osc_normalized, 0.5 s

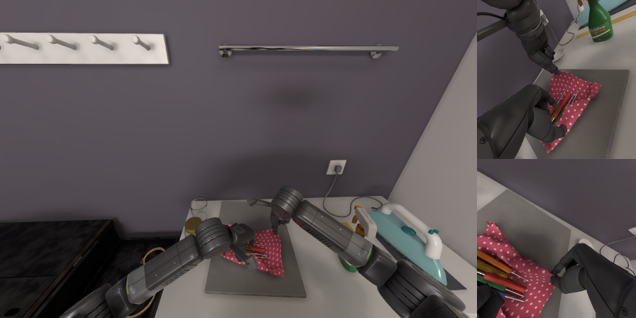R 525 -117 304, -14 3 -99, 97 -18 -14, 0, tips 13 39 124, 17 52 126, 6 45 63, -10 43 56, -22 42 51. L 440 -6 296, 7 -5 -100, -80 59 -9, 23, tips 15 -21 124, 15 -73 126, 6 -44 74, -10 -40 66, -21 -39 60. Base. Camera 94 3 821, 89 4 -45, 4 -100 0

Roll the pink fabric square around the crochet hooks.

[0.001, -0.006, 0.004, 0.000, 0.000, 0.000, 0.99, 0.000, 0.000, 0.000, 0.000, 0.000, 0.000, 0.000, 0.000, 0.000, 0.000, 0.000, 0.000, 0.000, 0.000, 0.000, -0.030, -0.137, -0.037, -0.019, -0.017, 0.061, 0.55, 0.000, 0.000, 0.000, 0.000, 0.000, 0.000, 0.000, 0.000, 0.000, 0.000, 0.000, 0.000, 0.000, 0.000, 0.000, 0.000, 0.000, 0.000]
